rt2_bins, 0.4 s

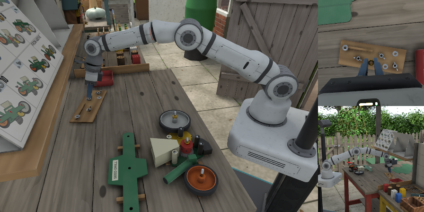R 783 319 68, 21 19 -96, 67 -74 0, 17. Base. Camera 101 865 568, 41 -71 -57, -87 -50 0

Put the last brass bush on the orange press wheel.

0 66 139 153 128 128 128 255 128 128 128
